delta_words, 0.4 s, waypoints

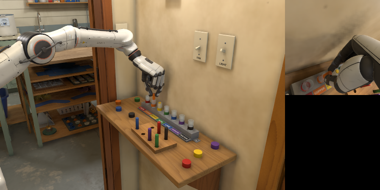R 51 421 1084, 3 100 -1, 95 -3 -30, 0, tips 22 52 176, 23 82 178, 9 64 89, -14 61 79, -31 60 72. Camera 528, 0 37 93, 100 1 0

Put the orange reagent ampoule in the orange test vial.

R down 13 tipaway 0t502510497i501490497m500499500r500500500l501500500
